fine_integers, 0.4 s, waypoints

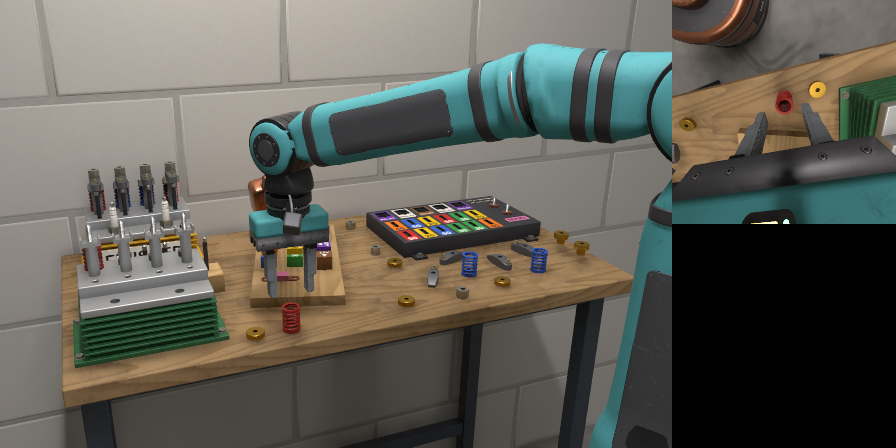R 522 211 76, 0 0 -100, 15 99 0, 48. Base. Camera -335 613 531, 82 -46 -35, -49 -87 0
52151,21132,7640,-2370,-31289,-12,4778,0,0,0

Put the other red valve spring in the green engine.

52150,21198,3726,-2373,-31302,10,4778,-21,7,-1
